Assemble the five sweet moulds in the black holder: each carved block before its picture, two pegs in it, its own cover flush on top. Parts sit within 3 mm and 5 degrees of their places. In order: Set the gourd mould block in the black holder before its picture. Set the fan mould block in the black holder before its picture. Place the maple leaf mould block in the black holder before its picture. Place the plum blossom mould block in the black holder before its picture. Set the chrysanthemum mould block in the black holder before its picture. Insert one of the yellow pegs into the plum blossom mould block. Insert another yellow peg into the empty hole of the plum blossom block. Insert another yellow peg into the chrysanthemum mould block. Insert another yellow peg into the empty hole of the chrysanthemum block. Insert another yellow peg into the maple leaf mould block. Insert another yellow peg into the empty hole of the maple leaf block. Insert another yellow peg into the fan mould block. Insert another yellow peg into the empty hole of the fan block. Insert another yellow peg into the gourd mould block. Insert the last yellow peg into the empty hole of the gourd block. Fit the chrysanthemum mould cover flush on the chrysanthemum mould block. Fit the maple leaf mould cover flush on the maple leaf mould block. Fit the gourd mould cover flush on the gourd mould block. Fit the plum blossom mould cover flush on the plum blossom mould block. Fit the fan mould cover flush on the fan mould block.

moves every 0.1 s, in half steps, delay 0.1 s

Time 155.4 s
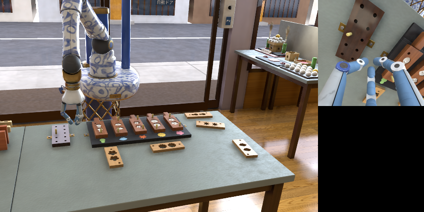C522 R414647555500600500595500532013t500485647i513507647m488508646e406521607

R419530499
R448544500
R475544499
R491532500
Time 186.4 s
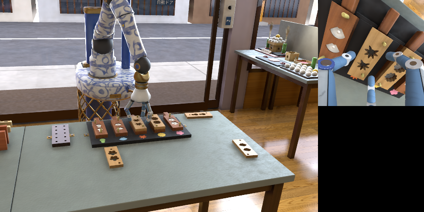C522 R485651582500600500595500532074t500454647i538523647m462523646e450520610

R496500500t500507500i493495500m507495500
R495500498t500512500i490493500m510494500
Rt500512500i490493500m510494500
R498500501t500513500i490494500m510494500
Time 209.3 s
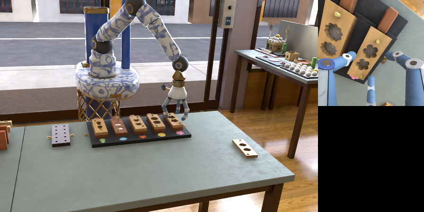C522 R527651597500600500595500531073t500455647i538522646m462522646e473529615

R493500499t500512500i490494500m510494500
R493500499t500512500i491494500m510494500
Rt500505500i496497500m504498500
Rt500505500i496498500m504498500
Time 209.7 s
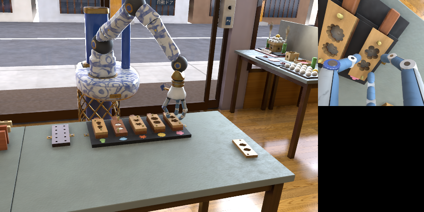C522 R526651597500600500595500531047t500468647i527516647m473515647e473529615

Rt500505499i494496498m506496498
Rt500502500i498499500m502499500
Rt500505499i493496498m507496498
Rt500499501i501501501m498501501
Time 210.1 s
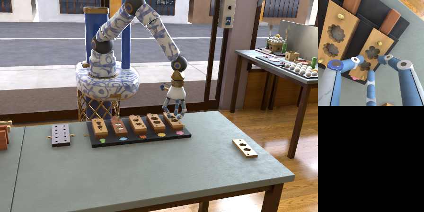C522 R526651597500600500595500531035t500474646i522513646m478513646e473529615

R500502500
R500506500t500498500
R500510500
R500514500
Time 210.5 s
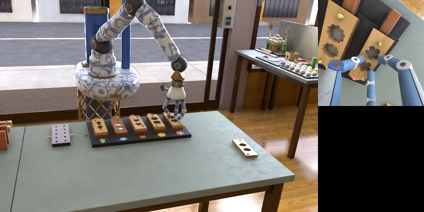C522 R526652597500600500595500531036t500474647i522513647m478513647e473529615

R500516500
R498518501i501501500
R498520501
Ri500501500m500501500
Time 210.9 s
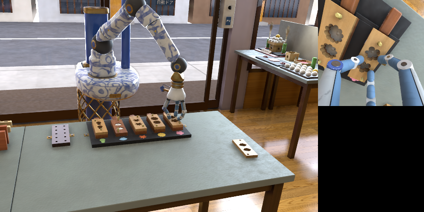C522 R526653597501600500595500532036t500474646i522512646m477513646e473530615

Rt500504499i494497499m506497499
R500518500t500510497i487493495m513493495
R500516500t500512496i485491494m516491494
R503506501t500502499i497498498m504498498
R503492501t500482503i518511504m482510504
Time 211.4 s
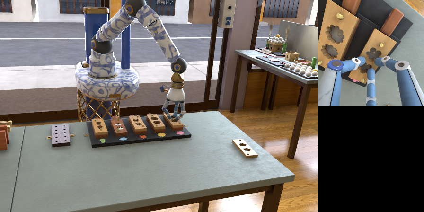C522 R525653597499600499595501531017t500480643i512507642m487508642e474530615

R501480502t500472505i532518506m468518506
R499474498t500473502i528516504m471516504
R508472485i518510501
R519472468t500493500
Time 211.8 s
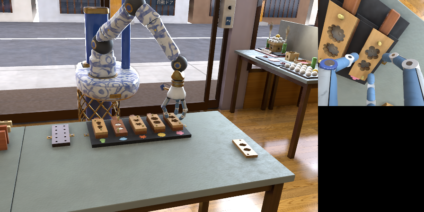C522 R526651597500600500595500531059t500461647i531518646m469518647e472528615

R532480445500504500500
R541488427500506500500m499501500
R547496417500508500500
R549500416500508500500
